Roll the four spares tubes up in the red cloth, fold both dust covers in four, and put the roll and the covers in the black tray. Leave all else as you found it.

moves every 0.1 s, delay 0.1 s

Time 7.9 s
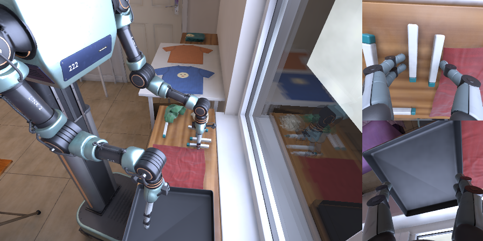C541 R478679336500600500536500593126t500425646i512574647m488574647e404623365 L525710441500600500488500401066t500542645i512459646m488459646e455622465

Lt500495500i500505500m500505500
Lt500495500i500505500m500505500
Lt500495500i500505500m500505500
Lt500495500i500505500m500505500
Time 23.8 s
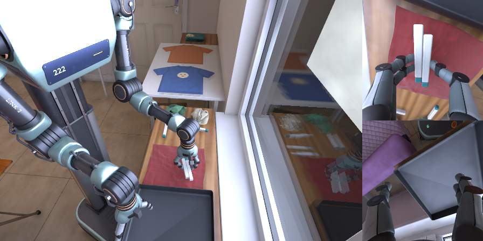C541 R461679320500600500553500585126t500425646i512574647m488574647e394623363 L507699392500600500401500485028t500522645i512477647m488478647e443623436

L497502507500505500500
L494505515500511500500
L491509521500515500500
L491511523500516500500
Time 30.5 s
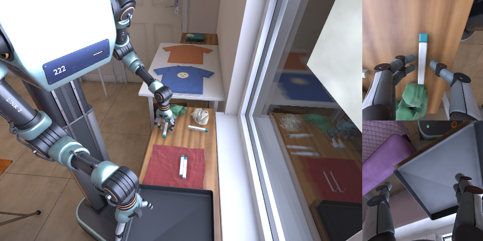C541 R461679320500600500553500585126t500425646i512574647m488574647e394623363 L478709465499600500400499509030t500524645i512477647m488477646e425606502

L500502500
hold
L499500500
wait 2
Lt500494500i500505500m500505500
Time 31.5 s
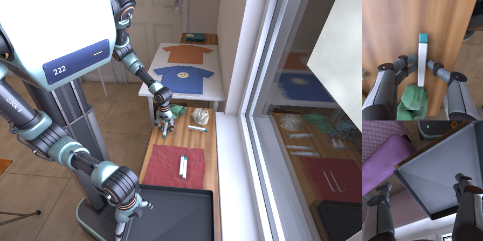C541 R461679320500600500553500585126t500425646i512574647m488574647e394623363 L478710465499600500400499509018t500518646i512482647m488482647e425606502

Lt500494500i500505500m500505500
Lt500499500i500506500m500505500
Lt500496498i500502499m500502499
Lt500493497i500504498m500504498
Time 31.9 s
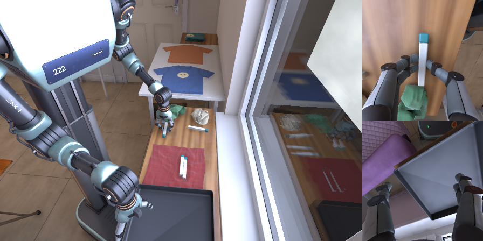C541 R461679320500600500553500585126t500425646i512574647m488574647e394623363 L478710465499600500400499509013t500516646i512486647m488486647e425606502

Lt500489495i500505497m500505497
Li500506498m500506498
hold
Lt500491497i500507498m500507498
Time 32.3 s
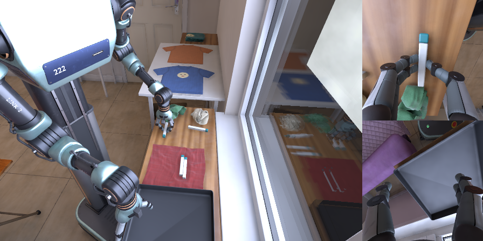C541 R461679320500600500553500585126t500425646i512574647m488574647e394623363 L478710465500600500400500509012t500514645i512485647m488485647e425606502

hold
hold
L499496499
L499492498
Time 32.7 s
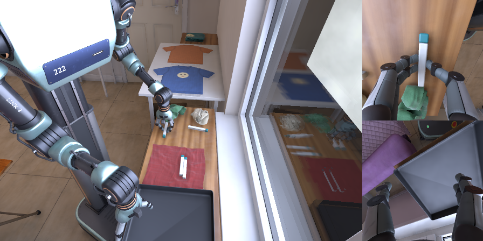C541 R461679320500600500553500585126t500425646i512574647m488574647e394623363 L478710465500600500400500509012t500514645i512485647m488485647e425606502

L500489497
L501487496
L501488496500499500500
L502490497500498500500
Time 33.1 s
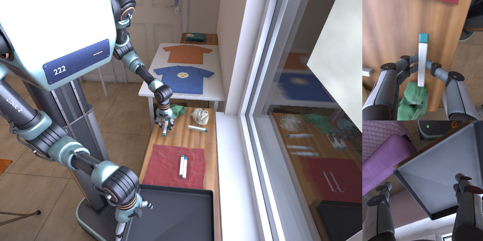C541 R461679320500600500553500585126t500425646i512574647m488574647e394623363 L479704463500600500400500508012t500514645i512485647m488485647e425604504

L505492496500496500500
L508494496500494500500
L512494496500490499500
L515494496500487500500
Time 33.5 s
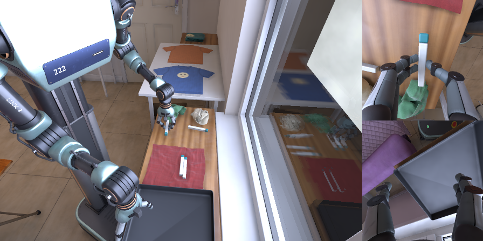C541 R461679320500600500553500585126t500425646i512574647m488574647e394623363 L483702462500600500400500497012t500514645i512485647m488485647e427605504

L517494495500485500500
L518495495500483500500
L519496496500481500500
L520496496500481500500
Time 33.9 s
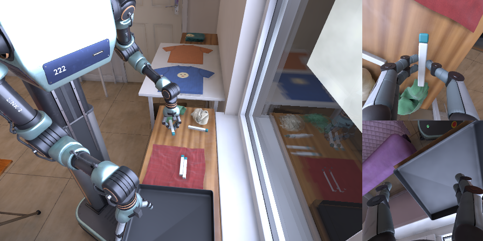C541 R461679320500600500553500585126t500425646i512574647m488574647e394623363 L492700460500600500404500470012t500514645i512485647m488485647e433607503

L520497496500481500500
L520497496500481499500
L520497497500481499500
L518498498500483500500
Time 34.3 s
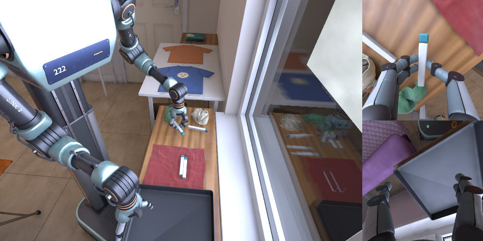C541 R461679320500600500553500585126t500425646i512574647m488574647e394623363 L501699458500600500417500445012t500514645i512485647m488485647e440610500

L517499499500484500500
L517500499500484500500
L518501499500482500500
L519501499500481499500
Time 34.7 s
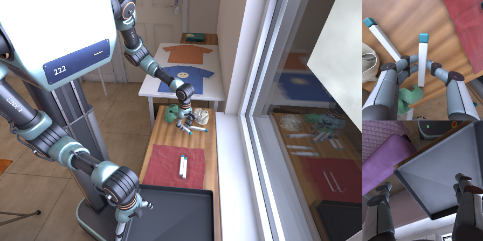C541 R461679320500600500553500585126t500425646i512574647m488574647e394623363 L508700457500600500431499428012t500514645i512485647m488485647e446612498

L520502499500481499500
L519503499500481500500
L518504499500482500500
L517504500500483500500
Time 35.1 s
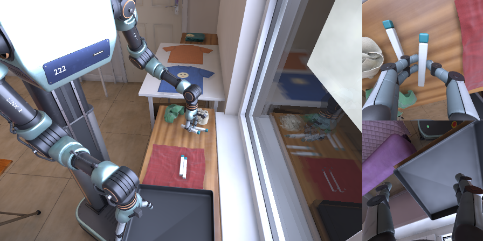C541 R461679320500600500553500585126t500425646i512574647m488574647e394623363 L518702457500600500457499410012t500514645i512485647m488485647e452614493

L515505500500485500500
L512505500501487499500
L509505499501490499500
L506505500500494500500
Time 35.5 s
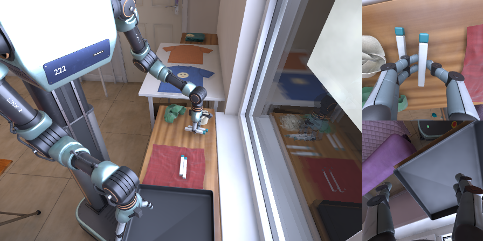C541 R461679320500600500553500585126t500425646i512574647m488574647e394623363 L523704457500600500473500404012t500514645i512485647m488485647e457615489

L502505500
L500506499500499499500
L499507500
L499507500500500500500
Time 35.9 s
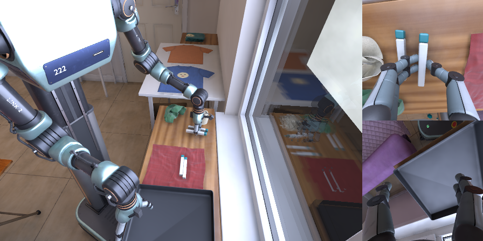C541 R461679320500600500553500585126t500425646i512574647m488574647e394623363 L524707457500600500476500403012t500514645i512485647m488485647e457616487

L499507500
L499505500
hold
hold
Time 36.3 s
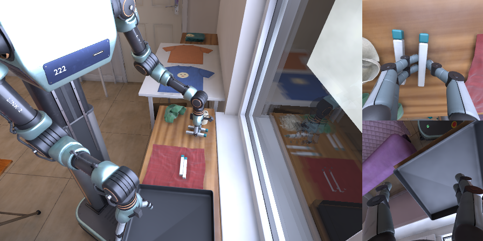C541 R461679320500600500553500585126t500425646i512574647m488574647e394623363 L524710457500600500476500403012t500514645i512485647m488485647e458617485

Lt500494498i500506498m500506498
Lt500498499i500502499m500502499
L499499499t500501500i500499500m500499500
Lt500502500i500498500m500498500
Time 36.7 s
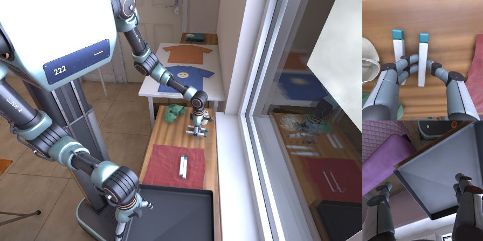C541 R461679320500600500553500585126t500425646i512574647m488574647e394623363 L524710457500600500476500403013t500515646i512485647m488485647e458617485

Lt500503500i500497500m500497500
Lt500503500i500497500m500497500
Lt500503500i500497500
Lm500499500
hold
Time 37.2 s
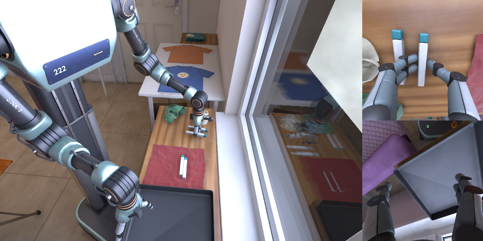C541 R461679320500600500553500585126t500425646i512574647m488574647e394623363 L524710456500600500476500403021t500519646i512481647m488481647e458617485

hold
L499494500
L499489500
L499486500i500501500
L499487500
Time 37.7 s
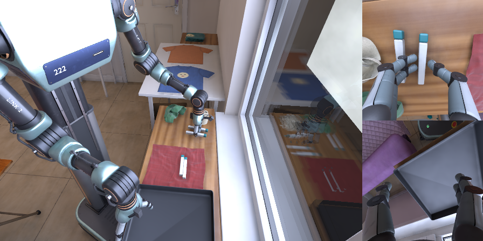C541 R461679320500600500553500585126t500425646i512574647m488574647e394623363 L524706456500600500476500403021t500519646i512481647m488481647e457616487

L499492501
L499497500
hold
hold
L500498503t500504500i500497500m500497500
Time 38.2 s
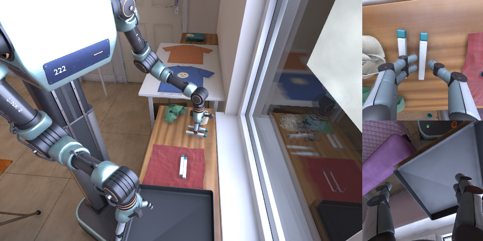C541 R461679320500600500553500585126t500425646i512574647m488574647e394623363 L524705457500600500476500403021t500519646i512481647m488481647e457615489

L501498506t500512500i500488500m500488500
L501498507t500520500i500480500m500480500
L501498506t500521500i500479500m500479500
L500499506
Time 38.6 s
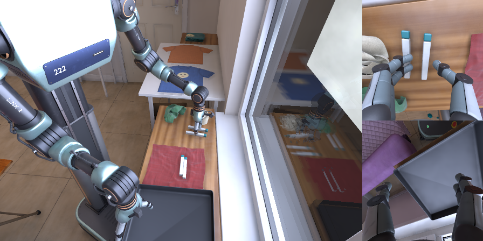C541 R461679320500600500553500585126t500425646i512574647m488574647e394623363 L525704459500600500476500403055t500537646i512465647m488465647e458614490

L500499505
L500499504
L500499503
L499499503
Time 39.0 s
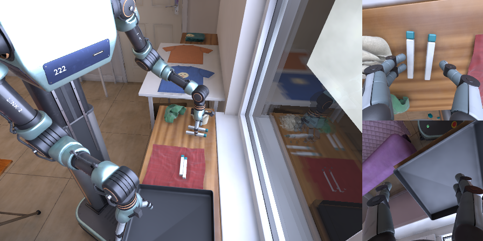C541 R461679320500600500553500585126t500425646i512574647m488574647e394623363 L525704461500600500476500403069t500544646i512458647m488458647e459614491

hold
L499500501
L499502500
L499504499
